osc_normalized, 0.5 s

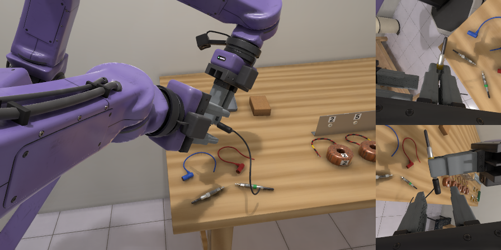R 455 137 219, 55 61 -57, 38 43 82, 40. L 450 194 199, -40 -41 -82, 55 61 -58, 9. Camera 450 -255 494, -9 81 -57, 100 8 -4

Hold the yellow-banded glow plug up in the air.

[0.002, 0.000, -0.002, 0.000, 0.000, 0.000, 0.15, 0.002, -0.002, -0.004, 0.000, 0.000, 0.000, 1.00]
